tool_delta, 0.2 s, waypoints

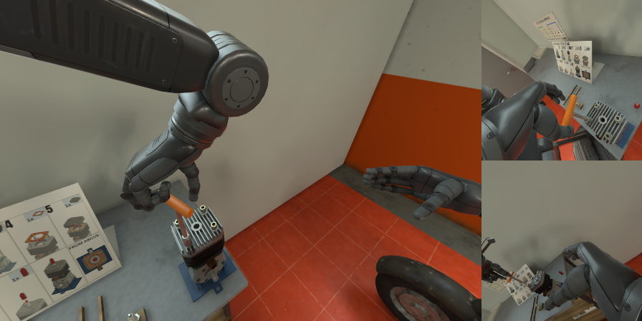R 302 269 252, -97 17 -14, -14 6 99, 96, tips 15 -12 123, 21 106 124, 4 106 125, -13 107 122, -28 104 102. L -120 241 211, 0 100 0, 98 0 18, 56, tips 15 -11 125, 24 -82 126, 6 -82 125, -10 -41 66, -21 -39 60. Base. Camera 640, 0 61 80, 100 0 0

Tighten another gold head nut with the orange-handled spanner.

R500501500t500500500m500500500r500500500 L502500512500500511501t500500500i500500500m500500500r500500501l500500500 B500500500
